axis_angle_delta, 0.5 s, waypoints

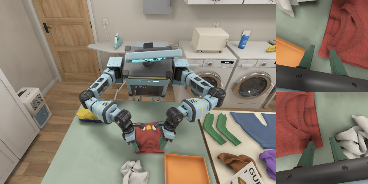R 608 -44 54, 24 37 -90, 95 11 30, 36. L 592 97 56, 32 -29 -90, -95 -10 -30, 36. Base. Camera 1117 8 869, -78 -6 -62, -7 100 -1

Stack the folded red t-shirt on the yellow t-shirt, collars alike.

right position: -17.2 -0.6 1.5; rotation: -0.58 0.60 -0.56 6.4
left position: -16.6 -2.0 1.4; rotation: 0.54 0.81 -0.22 5.5
base: 0.0 0.0 0.0
